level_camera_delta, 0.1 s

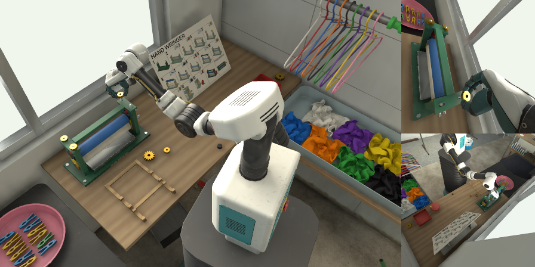R -327 1028 1025, 4 99 11, -100 5 -6, 19, tips 15 29 124, 24 62 125, 6 63 126, -10 43 55, -22 42 51. Base. Camera 1255, 0 78 62, 100 0 0

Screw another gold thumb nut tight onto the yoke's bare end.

R500500500500500500485t500518495i499494498m500490496r500500500l501500501 B500500500
